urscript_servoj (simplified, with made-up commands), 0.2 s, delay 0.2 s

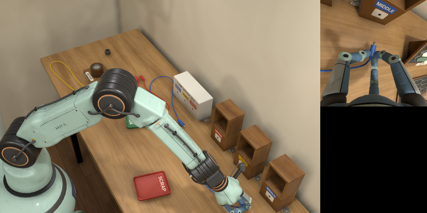R joints 38 42 94 65 5 9, 533 -417 49, 48 -34 -81, -36 -92 17, 4, tips 0 -17 145, 6 4 146, -4 5 142. Torso joints 290. Base. Camera -18 -844 1155, 35 62 -71, 87 -49 -1
servoj([0.6552, 0.7371, 1.6404, 1.1342, 0.0935, 0.1587])
rq_move(248)
set_thumb([0.000, -0.017, 0.145])
set_index([0.006, 0.004, 0.146])
set_middle([-0.004, 0.005, 0.142])
set_torso([0.290])
set_base([0.000, 0.000, 0.0000])

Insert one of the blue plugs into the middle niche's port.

servoj([0.6602, 0.8166, 1.4934, 1.0198, 0.1814, 0.1238])
rq_move(213)
set_thumb([0.000, 0.006, 0.132])
set_index([-0.023, -0.016, 0.118])
set_middle([0.018, -0.010, 0.122])
